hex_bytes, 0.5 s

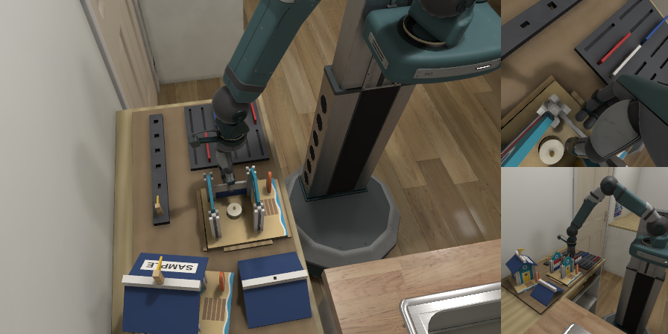R -46 794 484, 13 80 -59, -20 61 77, 25, tips 15 27 124, 21 67 125, 4 66 125. Base. Camera 1741, 0 83 56, 100 -1 0

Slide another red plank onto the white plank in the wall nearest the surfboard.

80D7456C57FB7E37A0C2B8008008008008008007FF7ED7FA800800800
